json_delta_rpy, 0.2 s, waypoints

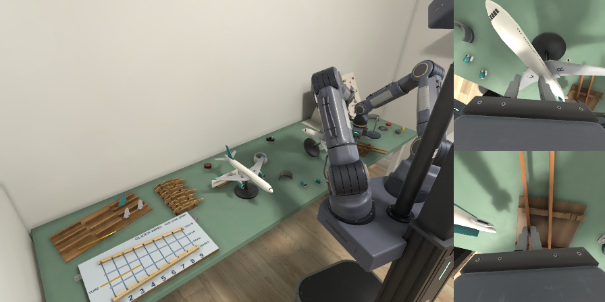R 485 -289 30, 0 0 -100, 60 -80 -1, 5. L 464 -62 149, 13 12 -98, 58 -81 -2, 38. Base. Camera -486 856 848, 78 -32 -53, -39 -92 -1

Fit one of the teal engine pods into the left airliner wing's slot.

{"right": {"position": {"x": 0.8, "y": 5.3, "z": -0.9}, "rotation": {"roll": 0.0, "pitch": -0.3, "yaw": -9.7}, "grip": 0.05}, "left": {"position": {"x": 0.3, "y": 0.0, "z": -1.2}, "rotation": {"roll": 0.0, "pitch": 0.1, "yaw": 0.0}}, "base": {"forward": 0.0, "left": -0.1, "turn_left": 0.0}}
